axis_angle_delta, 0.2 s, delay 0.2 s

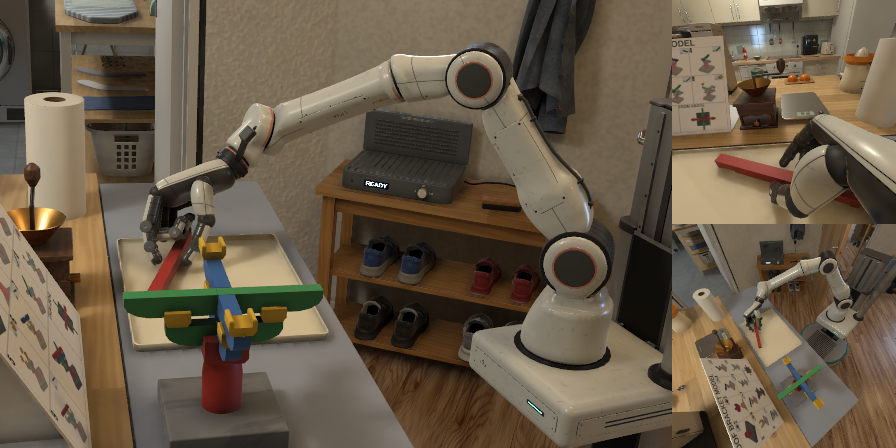R 692 -311 31, 28 54 -80, 89 -46 -1, 15, tips 22 41 176, 22 93 177, 9 62 101, -14 57 91, -30 55 82. Base. Camera 1127 1222 709, -41 -84 -35, -91 41 7

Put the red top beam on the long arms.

position: 0.0 0.0 0.0; rotation: -0.59 0.54 -0.61 0.1; gripper: 1.3; thumb: -0.1 0.4 0.1; index: -0.1 -0.5 0.1; middle: 0.0 0.0 0.4; ring: 0.0 0.0 0.3; little: 0.0 0.0 0.3
base: 0.0 0.0 0.0
